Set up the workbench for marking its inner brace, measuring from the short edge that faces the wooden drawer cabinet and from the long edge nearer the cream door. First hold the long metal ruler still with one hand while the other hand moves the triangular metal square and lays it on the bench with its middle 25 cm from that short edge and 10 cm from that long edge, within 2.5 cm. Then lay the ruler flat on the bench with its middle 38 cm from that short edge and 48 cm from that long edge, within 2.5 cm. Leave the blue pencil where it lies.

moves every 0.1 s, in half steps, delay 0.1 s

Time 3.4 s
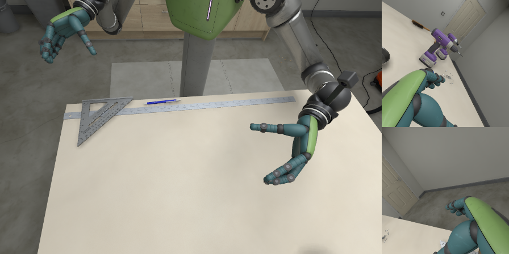C560 R427598361528543414405498469096t515488623i521606624m504606625r487607622l472604602e422641466 L549594291404527488486493599096t515512623i521394624m504394625r487393622l472396602e632621385

hold
Lm500502500
Li498500500m500519499r500511501l500502501
Li496500500m500544485r500542494l502524507
Li495500500m502556462r502564467l506554496
Lm502543456r503553448l507562468
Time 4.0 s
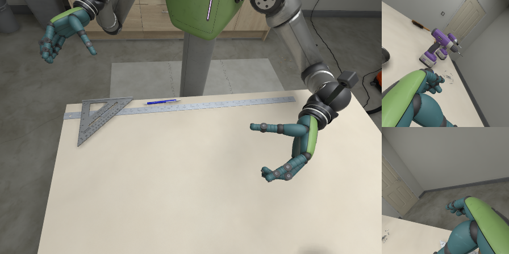C560 R427598361528543414405498469096t515488623i521606624m504606625r487607622l472604602e422641466 L549594291404527488486493599087t515512623i518395624m504426618r487420621l473409608e632621385

Li498500500m502519467r502525453l504539454
Ll501513464
Lm500501493r500500492l501500485
Lm500500496l501500497
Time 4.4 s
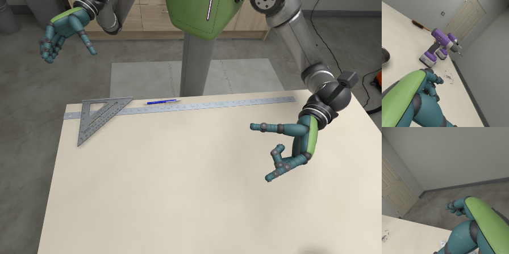C560 R427598361528543414405498469096t515488623i521606624m504606625r487607622l472604602e422641466 L549594291404527488486493599072t515512623i516395624m506456578r490460569l478461564e632621385

Lr500500498l501500498
Ri501500500r500489501l500498501
Ri502500500m501500500r500458494l502476507 Ll500500498
Rm502500500r502436467l506446496 Ll500500498
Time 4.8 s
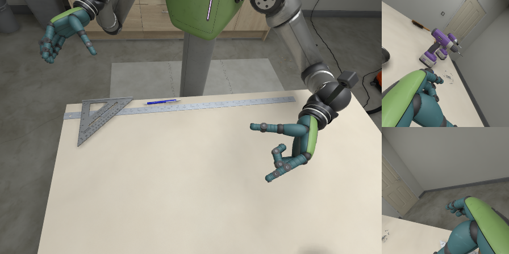C560 R427598361528543414405498469096t515488623i522605624m504606625r487600622l472603603e422641466 L549594291404527488486493599072t515512623i516395624m506456575r490460566l479461562e632621385

Rm502500500r503447447l507438468
Ri501500500r502475452l504461454
Rl501487464
Rl501500485
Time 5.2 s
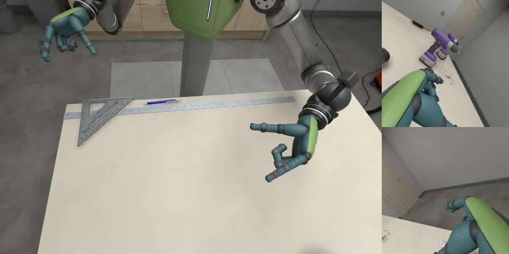C560 R427598361528543414405498469096t515488623i523605624m506606625r490540570l478538570e422641466 L549594291404527488486493599072t515512623i516395624m506456575r490460566l478461560e632621385

Ri500498501r500500498l501500494
R502506496502492505500t500506501i500491501m500494500l501500496 L493502505500500496500t500494501i499506501
R503514493502480514500t500511501i500487501m500488500 L482504514502500492500t500489501i499511501
R503520490504472520500t500508501m500488500 L469508523502500487500t500488501i500511501
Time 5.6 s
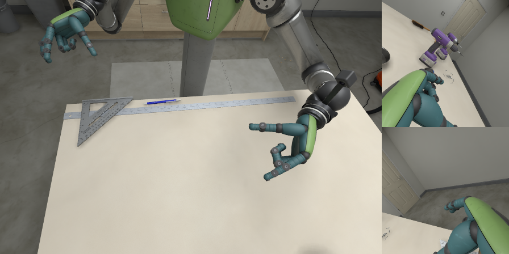C560 R428599360530545416407495464095t515491624i523599626m506603625r490540567l479539560e421641467 L548594292405529488486493599067t515509624i515398625m506456575r490460566l478461560e632621385

R504520491503470521500t500506500i500497500m500495500 L462510528501500483500t500489500i500512496
R505522489503470521500t500502500 L459512531501500480500t500490494i500513488
R505522489503470521500t500512501i500495500m500495500r500501498l500500499 L457512535501500479500t500488487i501514483
R505522489503468521500t500503500i500499500m500497500r500501500 L452514539502502477500t500489483i501511486
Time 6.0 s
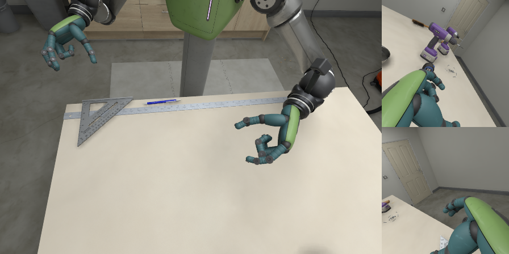C560 R429604358540553425419483444080t515499624i524593626m506595625r490540566l479539560e414635475 L540597298410541488485494599043t515494622i515417618m506456575r490460566l478461560e632618382

R505520489504470520500t500512501i500496500m500494500r500500499 L452514539504502478500t501491487i501503493
R505520489504470520500t500497500i500502500m500501500r500500501 L452516539504500478500i500503498
R506520487503470521500l501500501 L454518540501500479500t500496498
R505520489503470521500t500494499 L455518543501502479500i501505499m500500499l500500499
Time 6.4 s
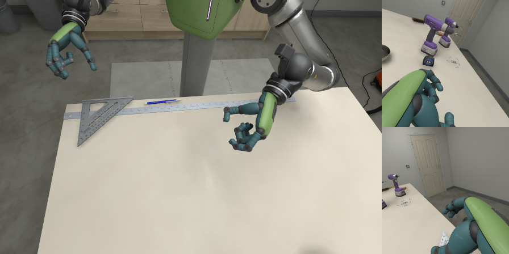C560 R431609356547561437438473427070t515506625i524591626m506591625r490540566l478539559e405626479 L530601307418556490484494599028t516483607i516424607m506456575r490460566l478461560e631614375

R505520489503470521500 L456518541502502477500t500492499i501509498m500500497r500500497l501500497
R505520489503470521500 L458520542502500477500t500498499i500502500m500500499r500499500l501500499
R506522487505470522500 L459520545502500477500t500501500i499497501m500500501r500500501
R508522488506470520500 L460522547502502477500t500503500l500500501
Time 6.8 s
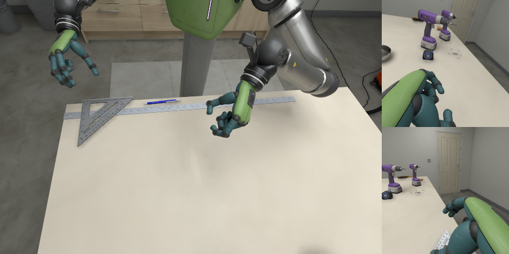C560 R432613355550570448458467415075t515502624i524592626m506593625r490540566l479539560e398617479 L522605315427568491483496599020t516478606i517431606m506456573r490460564l479461558e625613366

R506522487504470520500 L460524547502502477500
R505522489503470521500 L461526548502500477500i500499500
R507522490503470521500 L463526549502500477500
R510522489503470521500 L465528550504500478500
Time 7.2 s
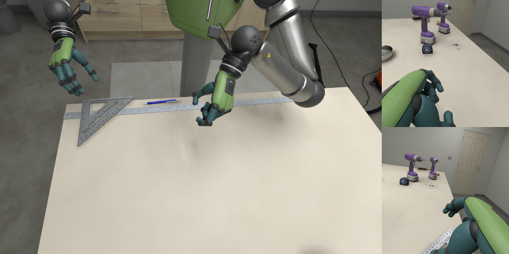C560 R434619352547580464487465407076t515501624i524592626m506593625r490540566l479539560e393611474 L513611327441581492483497598025t516481606i516425607m506456575r490460566l479461559e612617357

R508522488503470521500 L470532550504502478500
R507522490505470522500 L475536548501502479500
R507522490505470522500 L478540547501500479500
R510522489503470521500 L484544548503500479500e462486473
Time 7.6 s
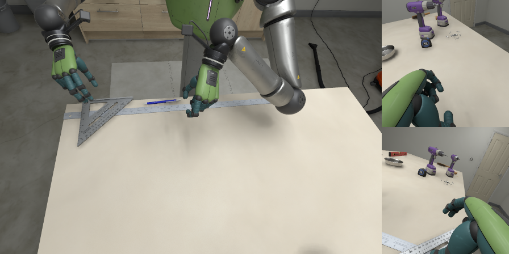C560 R435625351541588476514468406076t515501624i524592626m506593625r490540566l479539560e392609466 L507619337455589494483499599025t516481606i516425607m506456575r490460566l479461559e597621351

R509524491503470521500 L489546546503502479500e486432445
R509524491503470521500 L499548544503500479500e492406434
R507524490505470522500 L504550542505500480500e480406440
R508524493505470522500 L510552540505500480500e474420452
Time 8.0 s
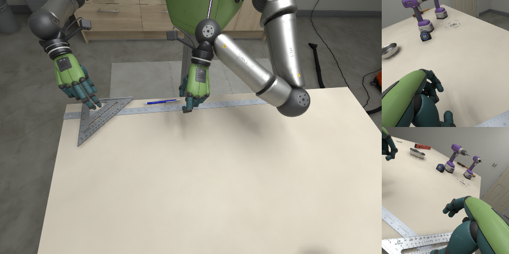C560 R437630349530594487540475412076t515501624i524592626m506593625r490540566l479539560e393609458 L506629348469595495483500599025t516481606i516425607m506456575r490460566l479461559e590611342

R508524493503470521500 L515552538504500482500e466436464
R508524493504472520500 L516548536502500481500e462450473
R508526493506470520500 L517546530502500481500e461462479
R507526495505470522500 L517540526502500486500e472478489
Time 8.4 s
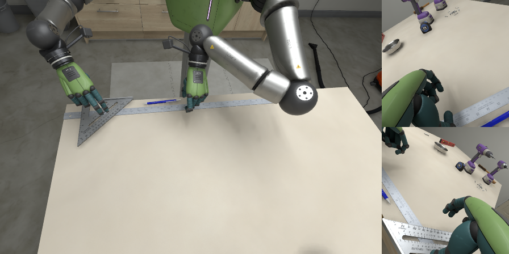C560 R438636348517598495562486423076t515501624i524592626m506593625r490540566l479539560e395609449 L509640356483598496483501599025t516481606i516425607m506456575r490460566l479461559e583597333

R506524496503470521500 L516534523502500492500e484494497
R505526498502474519500 L513528519502502496500e493504501
R503530499502482514500 L510522516e499508502
R501524498502488510500 L508514511
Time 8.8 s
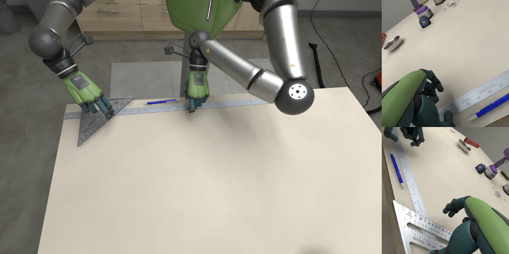C560 R439642347502600500578498438076t515501624i524592626m506593625r490540566l479539560e396608441 L512647360488599497484501599025t516481606i516425607m506456575r490460566l479461559e579595332

hold
hold
hold
R500502500 L500502500
R499508502 L503506499
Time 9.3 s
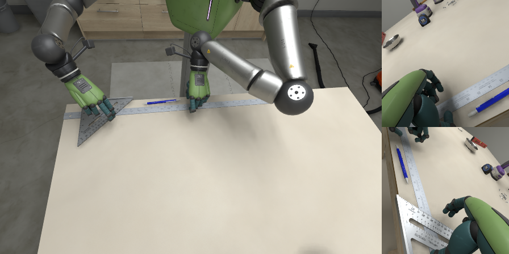C560 R438644347499600500580501440076t515501624i524592626m506593625r490540566l479539560e397608439 L513648361488599497484501599025t516481606i516425607m506456575r490460566l479461559e579595332

R501516503 L503512499
R501518503 L503514499
R500518500 L503514499
R500518500 L500514500
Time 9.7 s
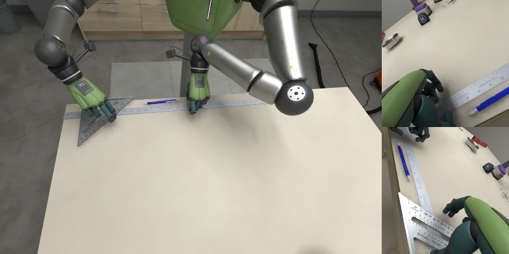C560 R438647348499600500580501440076t515501624i524592626m506593625r490540566l479539560e397609440 L514651361488599497484501599025t516481606i516425607m506456575r490460566l479461559e580596333

R500518500 L500512500
R500512500 L500508500
R500508500
R500506500
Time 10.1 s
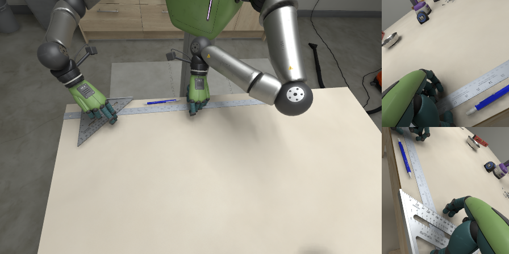C560 R438650347500600500580500440076t515501624i524592626m506592625r490540566l479539560e398610441 L514653361488599497484501599025t516481606i516425607m506456575r490460566l479461559e580598333

R499508502 L500502500
L500504500
L500504500
Rm501500501 L500504500
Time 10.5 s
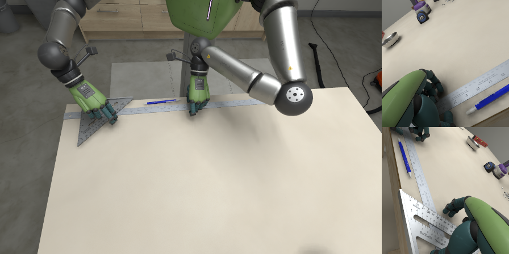C560 R439650347500600500580500440076t515501624i524592626m506592625r490540566l479539560e398610441 L514653361488599497484501599025t516481606i516425607m506456575r490460566l479461559e580598333

L500504500
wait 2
Lt500497500i500503500
L498502499t501496500i501505500
Rm500501501 L498504499
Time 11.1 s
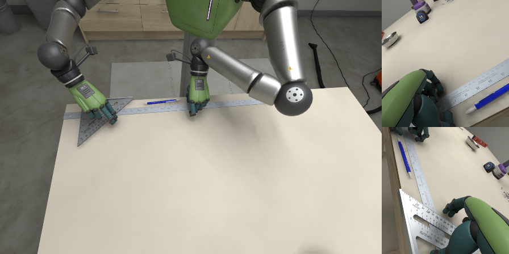C560 R438650347500600499580500440076t515501624i524592626m506592625r490540566l479539560e398610441 L514654361488599497484501599025t516480606i516426607m506456575r490460566l479461559e581598334

Rt500500501 Li501505500
L501504498i500505501
R500508500
Rm501501500 Lt500496501i500505501
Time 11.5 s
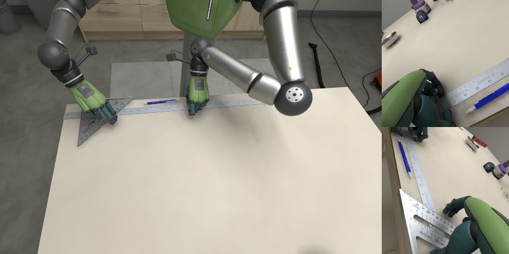C560 R438650347500600499580500440075t515502625i524592626m506592626r490540566l479539560e398610441 L514654361488599497484501599019t517478606i517432607m506456575r490460566l479461559e581598334

Rt500505500i500498500m500498500r500500499l500500499 L500504500501500498500i500505500
R499508502t500514500i500494500m500493499r500500497l500500497 Lt500496500
Rt501523499i499489500m500489499 Lt501496500i501505500
Rt501522499r500500497 Lt500499499i500502499r500500499
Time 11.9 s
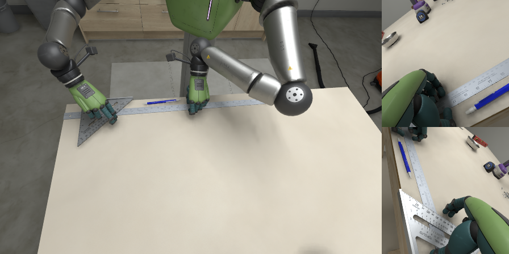C560 R438650347500600500580500440073t515503625i524590626m506591625r490540565l479539559e398610441 L514654361488599498484500599014t517475606i518436608m506456575r490460566l479461559e580598334

R500506500t501513499i500497500m500498500r500500497l501501497 Lt500496499i501505498m500500498r500499498l500500499
Rt500507499i500496500m500495500 Lt500494497i501507496m500500497r500500497l501500497
Rt500497500i501500500m500499501r500500497 Lm500500497r500500497
Rr500501498l500501499 Lm500500497r500500497l501499497
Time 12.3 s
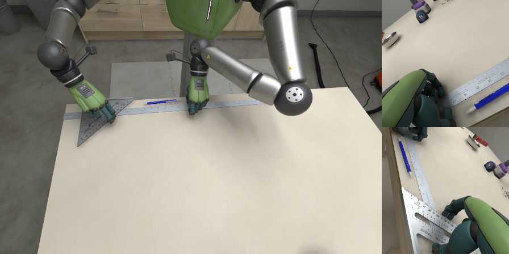C560 R438650348499600500580501440056t515513625i523584626m506584625r490540562l479539556e398610441 L514654361488599498484500599014t517474607i518436608m506456574r490460565l478461559e580598334

Rt499497500r500501500l500500501 Lt500495498m500500497r500500497l501499497
Rr500500502l500500502 Lm500500497r500500497
hold
Rr500500503l500499502 Lm500500497r500499497l500500498
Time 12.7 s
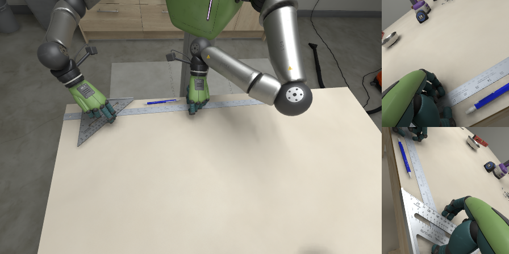C560 R438650347499600500580500440058t515510625i524584626m506583625r490541561l479540555e398610440 L514654361488599498484500599013t517474607i517435608m506456569r490460561l479460555e580598334

Rt500504500i500498500m500499500l500499502
Rt500515499i499493500m500493499r500500501l500500501
Rt501527496i499487499m500487497r500501498l500501498 Lm500500497r500499498l500499498
R500508500t502535493i499484498m500483496r500500497l501501497
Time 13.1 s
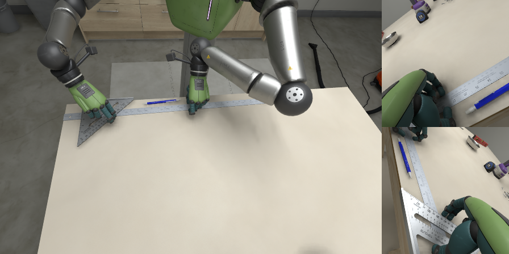C560 R438650348499600500580500440055t515512625i524582626m506582625r490541564l478539558e398610441 L514654361488599498484500599013t517474607i517435608m506456566r490459558l479460553e580598333

Rt502531493m499485496
R500508500t502528494m499486497r500500497l501501498 Lm500499498r499499499l500499499
Rt502521496m499487498l500500498
Rt502522495i499490498r500501497
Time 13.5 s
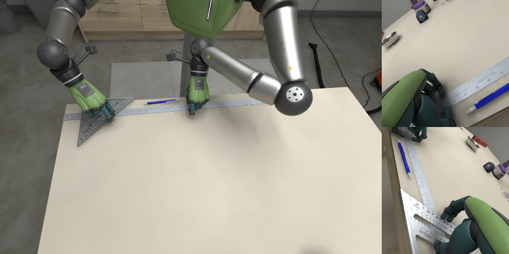C560 R438649347500600500580500440043t515518624i523575625m506578624r490541560l479541554e398610440 L514654361488599498484500599013t517473607i517435608m506455563r490458556l478459551e580598333

hold
R499512502t502525494i499489498m500486497l500501499
R499508502
R497502501t503527493i499488498m500485496r499501499
R499494502502500501500
R499482497t503529492i499487498m499484496l500500499
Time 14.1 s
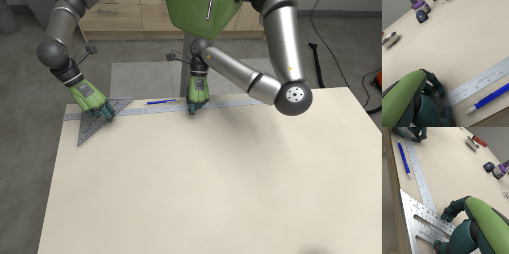C560 R438649347500600500580500440043t515518624i523575625m507578625r490542558l478541553e398610440 L514654361488599498484500599014t517473607i517435608m506455563r490458556l478458551e580598334

R499466488t503530491i499487497
R498460472t503532491i499487497m499483495r500501499
R495470446503500499500
R492482423
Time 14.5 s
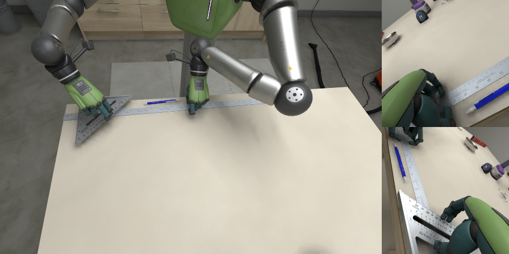C560 R438643345499600500580501440042t514518624i523574625m507577626r490543557l478541552e398608437 L514654361488599498484500599014t517473607i517435608m506455563r490458556l478458551e580598333

R489492406502502501500 L501504498
R487498396502502501500
R489500397
R491504403
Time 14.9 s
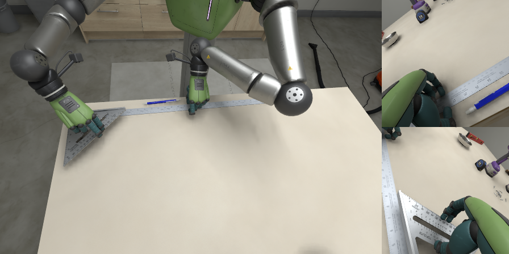C560 R436641326500600503580502440042t514518624i523574625m507577626r490543557l478541552e406604419 L514654361488599498484500599014t517473607i517435608m506455563r490458556l478458551e580598333

R491514421501502503500
R493524441
R497532465
R497530488
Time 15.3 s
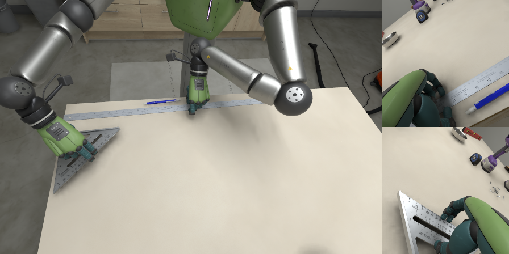C560 R434644308499600504579503439042t514518624i523574625m507577626r490543557l478541552e420596402 L514654361488599498484500599014t517473607i517435608m506455563r490458556l478458551e580598334

R497522496 L500504500
R498512499
R498512499
hold
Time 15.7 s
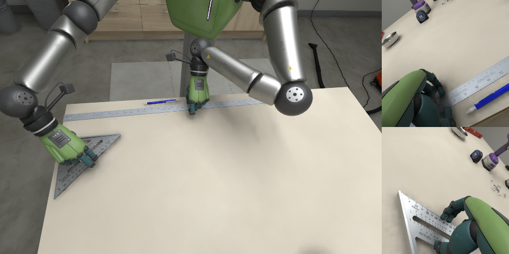C560 R434647306499600503579503439042t514518625i524574625m507577626r490543557l478541552e423596400 L514654361488599498484500599014t517473607i517435608m506455563r490458556l478458551e580598333

hold
R500500500
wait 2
R498500499
hold
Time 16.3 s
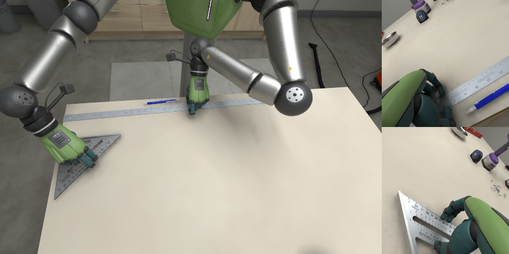C560 R434647306499600504579503439042t514518624i524574625m507577626r490543557l478541552e423596400 L514654361488599498484500599014t517473607i517435608m506455563r490458556l478458551e581598334

R500502500t504530491i499488497m499485495
Rt503517496i499496499m499493497r500499502l500500501
Rt502499499i500506500m500503499r500498506l500499503
Rt501492500i500510500m500507500r500497508l501498507
Rt501489500i500510500m500507500
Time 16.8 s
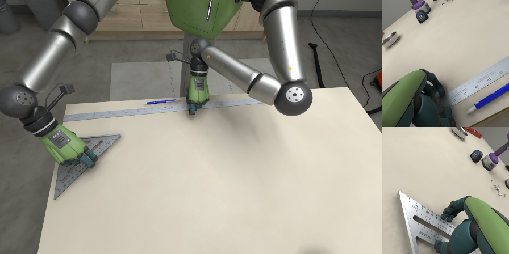C560 R434647306499600503579503439043t514519624i523575625m506578625r490542559l478541553e423596400 L514654361488599498484500599014t517473607i517435608m506455563r490458556l478458551e580598334

Rt501489500i500508500r500499504
Rt501494500i500502500m500501500l500500502
Rt500499500
Rt500502500
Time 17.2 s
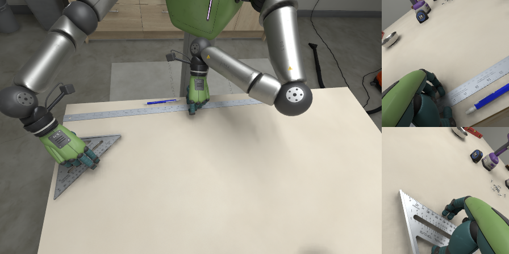C560 R434648306499600503579503439062t515507624i524585625m507585625r490540566l479539559e423596400 L514654361488599498484500599014t517473607i517435608m506455563r490458556l478458551e580598334

R499502502
R499498502
R499486502
R500468500
R500452500 Lt499495497r500499499
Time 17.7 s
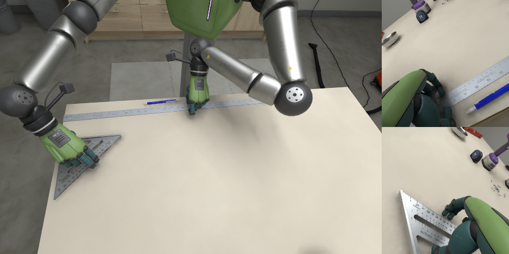C560 R434647307499600503579503439060t515510624i524585625m507584625r490540566l478539559e422596400 L514654361488599498484500599014t517473607i517435608m506455563r490458556l478458551e580598334

R498438508496500500500
R497430525485500504500
R497430543477500507500
R497438563472500507500
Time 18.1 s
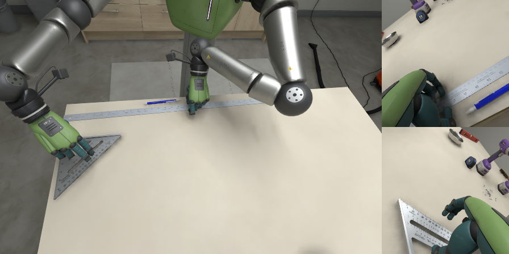C560 R434636308498600501579502439060t515510624i524585625m507584625r490540566l478539559e416596405 L514654361488599498484500599014t517473607i517435608m506455563r490457556l478458550e580598334

R497450581470498508500e425526606
R497460594470498508500
R497466598470498508500
R498472588472498507500
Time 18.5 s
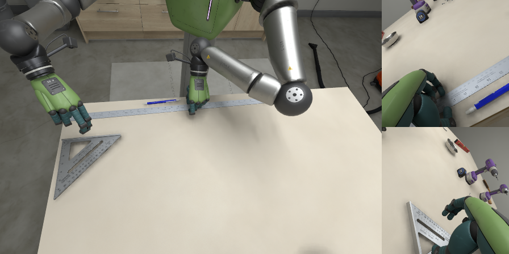C560 R432623325491597476580492440060t515510624i524584625m507584625r490540566l478539559e400601427 L514654361488599498484500599014t517473607i517435608m506455563r490457556l478458550e581598334

R499478571478498505500
R503488541488500503500
R501496516496500500500
R500500500
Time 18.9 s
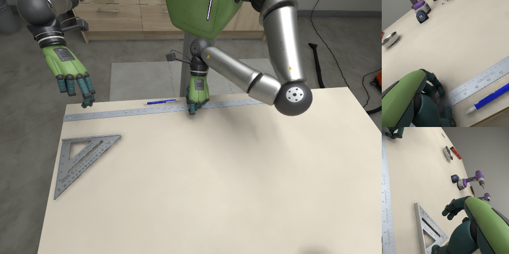C560 R432618339488591460580486442060t515510624i524584625m507584625r490540566l478539559e393604446 L514654361488599498484500599013t517473607i517435608m506455563r490457556l478458550e580598334

hold
hold
L500506500
L501504498499500502500
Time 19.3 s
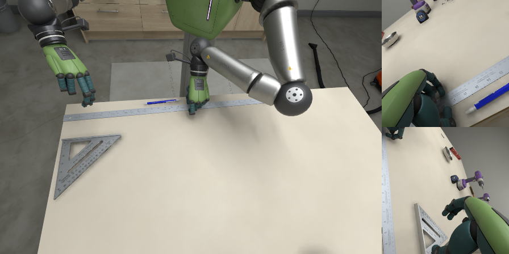C560 R432618339488591460580485442060t515510624i524584625m507584625r490540566l478539559e393604446 L514654361488599498484500599013t517473607i517435608m506455563r490457556l478458550e580598334

L502502496499500506500
R500500500 L502496492498500508500
L503488488497500510500
L505480480498500508500
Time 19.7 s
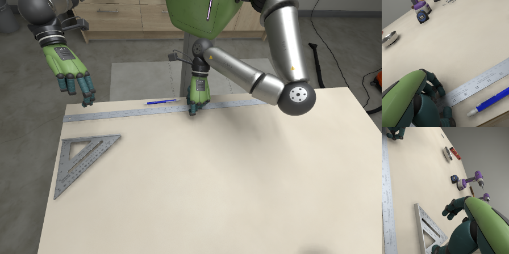C560 R432618339488591460580485442060t515510624i524584625m507584625r490540566l478539559e393604446 L514653360484599497484501599013t517473607i517435608m506455563r490457556l478458550e583598334

L508478470
L509478458499500502500
L511480445
L515484432e557456505
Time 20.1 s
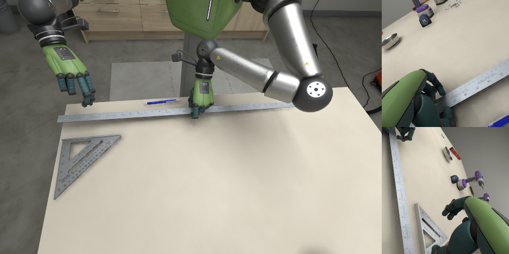C560 R432618339488591460580485442060t515510624i524584625m507584625r490540566l478539559e393604446 L516649352481598496484501599013t517473607i517435608m506455563r490457556l478458550e591593334

L519490418500498500500e564454510
L522494408e563462517
L521498406e558470519
L522498404e549472519
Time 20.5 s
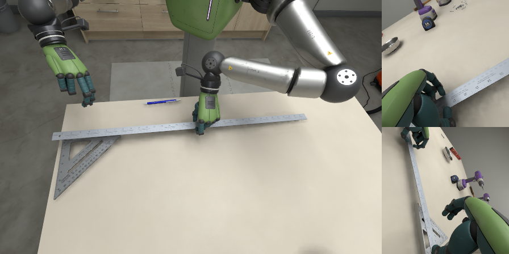C560 R432618339488591460580485442060t515510624i524584625m507584625r490540566l478539559e393604446 L520647334481598496483501598013t517473607i517435608m506455563r490457556l478458550e603584336

L522498404e539478516
L522498404499498502500e531482515
L522500404e522486510
L522498402e516488508
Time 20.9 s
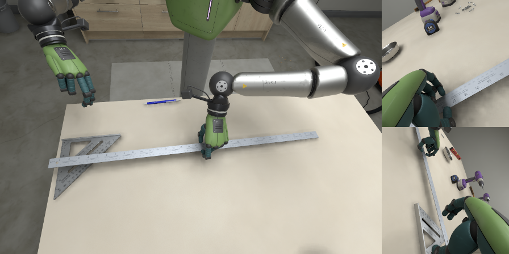C560 R432618339488591460580485442060t515510624i524584625m507584625r490540566l478539559e393604446 L524647313481598496482500598013t517473607i517435608m506455563r490457556l478458550e612579340

L522498402e509490504
L521500406e502492501
L518500411
L516506425
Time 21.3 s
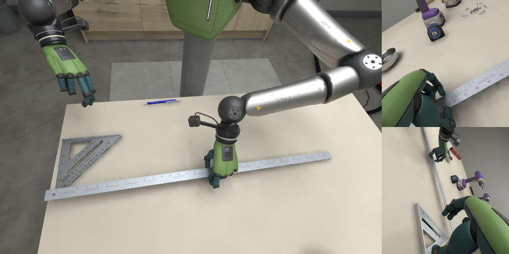C560 R432618339488591460580485442060t515510624i524584625m507584625r490540566l478539559e393604446 L529647294481598496482500598013t517473607i517435608m506455563r490457556l478458550e614577341

L514516442
L511526459
L503528479500498500500
L501526494
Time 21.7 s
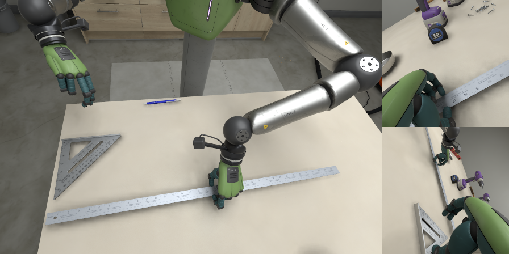C560 R432618339488591460580485442060t515510624i524584625m507584625r490540566l478539559e393604446 L532651280481598496482500598013t517473607i517435608m506455563r490457556l478458550e613578340

L500518500
L502510501
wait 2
Lt499497498i501506498
L500504500t500499500i500501500
Lt500501500i500499500
L502502501t500502500i500498500
L502500501t500503500i500497500
